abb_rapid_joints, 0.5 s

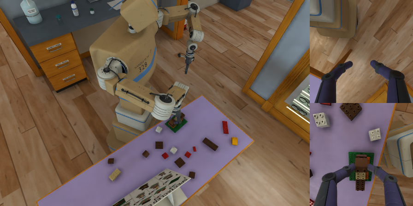R joints 89 13 -111 102 -69 -6 22, 336 -131 802, 0 0 -100, -92 40 0, 25, tips 0 -21 145, 0 20 146. L joints 85 59 -107 124 -73 -15 71, 280 344 807, 0 0 -100, -13 99 0, 43, tips 0 31 146, 0 -29 147. Torso joints 489. Base. Camera 464 -783 1861, -22 56 -80, 92 39 2
T_ROB_R: MoveAbsJ [89.4,12.6,-111.3,101.7,-68.9,-6.4,21.7], vmax, fine, tool0;
T_ROB_R: g_MoveTo 24.6;
T_ROB_R: Set_thumb [0.0,-21.1,144.8];
T_ROB_R: Set_index [0.0,20.1,145.7];
T_ROB_L: MoveAbsJ [85.1,59.1,-106.9,124.3,-72.7,-15.2,70.6], vmax, fine, tool0;
T_ROB_L: g_MoveTo 43.3;
T_ROB_L: Set_thumb [0.0,30.5,146.0];
T_ROB_L: Set_index [0.0,-29.4,146.7];
Set_torso [488.8];
Set_base [0.0,0.0,0.0];

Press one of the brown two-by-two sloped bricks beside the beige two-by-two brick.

T_ROB_R: MoveAbsJ [88.5,12.5,-111.7,100.9,-68.3,-7.1,21.0], vmax, fine, tool0;
T_ROB_R: g_MoveTo 10.0;
T_ROB_R: Set_thumb [0.0,7.0,130.8];
T_ROB_R: Set_index [0.0,-20.5,121.5];
T_ROB_L: g_MoveTo 44.0;
T_ROB_L: Set_thumb [0.0,31.0,145.7];
T_ROB_L: Set_index [0.0,-29.8,146.7];
